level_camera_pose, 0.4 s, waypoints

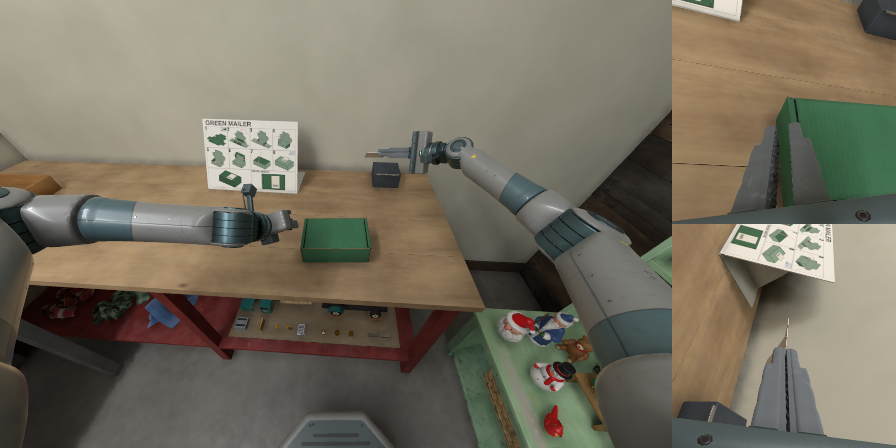R 168 369 770, -74 28 61, 0 -91 42, 0. L -138 480 504, 26 66 71, 93 -37 1, 12. Base. Head 0 43. Camera 598, 0 69 73, 100 0 0
R542592442426528561500409542000 L466620376526566571593463501012 B500500500 E500500

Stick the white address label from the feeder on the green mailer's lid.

R534595423426528561500409542000 L473618381547573549583482447000
